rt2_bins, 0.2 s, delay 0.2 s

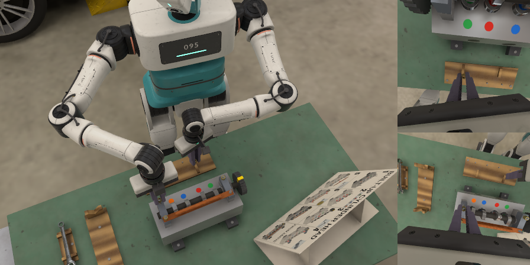R 524 -213 186, 0 -1 -100, -18 98 -1, 12. L 358 -55 70, 0 0 -100, 37 -93 0, 12. Base. Camera 1039 -197 1342, -52 12 -84, 26 96 -2

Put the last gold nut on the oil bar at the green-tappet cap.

0 128 128 128 128 128 128 255 154 138 157 127 128 175 255 128 128 128
